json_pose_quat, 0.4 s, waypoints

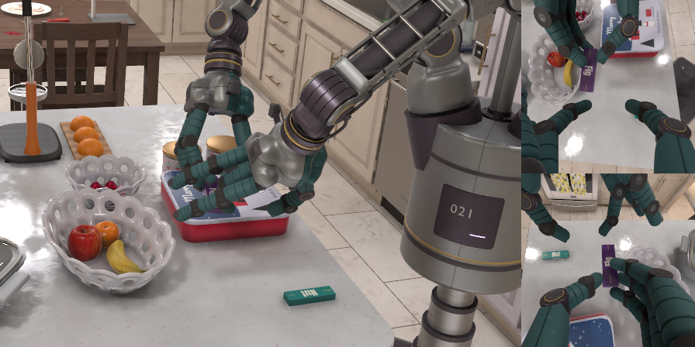R 576 -502 227, 57 25 -78, 58 -80 17, 28, tips 0 -25 231, 37 16 232, 0 31 236, -37 16 232. L 643 -378 226, -27 -44 -86, -70 70 -14, 73, tips 0 52 229, 37 -164 207, 0 -49 232, -37 -165 206. Camera 2016 158 994, -84 -32 -43, -40 91 10
{"right": {"position": [0.576, -0.502, 0.227], "rotation": [0.024, -0.889, -0.316, -0.330], "gripper": 0.028, "thumb": [0.000, -0.025, 0.231], "index": [0.037, 0.016, 0.232], "middle": [0.000, 0.031, 0.236], "ring": [-0.037, 0.016, 0.232]}, "left": {"position": [0.643, -0.378, 0.226], "rotation": [0.214, 0.355, -0.896, 0.161], "gripper": 0.073, "thumb": [0.000, 0.052, 0.229], "index": [0.037, -0.164, 0.207], "middle": [0.000, -0.049, 0.232], "ring": [-0.037, -0.165, 0.206]}}

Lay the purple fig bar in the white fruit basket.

{"right": {"position": [0.626, -0.549, 0.247], "rotation": [0.001, -0.940, -0.184, -0.286], "gripper": 0.013, "thumb": [0.000, -0.015, 0.228], "middle": [0.000, 0.012, 0.230]}, "left": {"position": [0.660, -0.335, 0.248], "rotation": [0.212, 0.395, -0.888, 0.104], "gripper": 0.085, "thumb": [0.000, 0.057, 0.231], "middle": [0.000, -0.056, 0.235]}}
